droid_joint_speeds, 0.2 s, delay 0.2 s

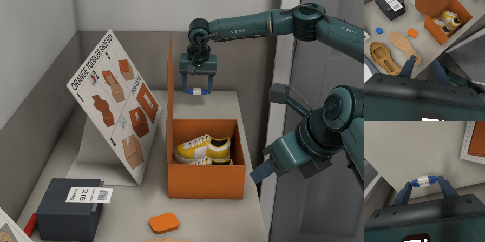R joints 105 50 -121 54 -85 79 -90, 560 -528 74, 3 -25 -97, 100 4 2, 67. L joints 92 60 -65 133 -88 75 -152, 391 125 226, 41 -45 -79, -74 -68 0, 46. Torso joints 341. Base. Camera 476 757 655, 9 -87 -48, -99 -11 0

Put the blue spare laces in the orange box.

[0.21, -0.04, 0.13, 0.73, 0.04, 0.27, 0.65, 0.40, 0.00, 0.00, 0.00, 0.00, 0.00, 0.00, 0.00, 0.58, 0.000, 0.000, 0.000, 0.00]
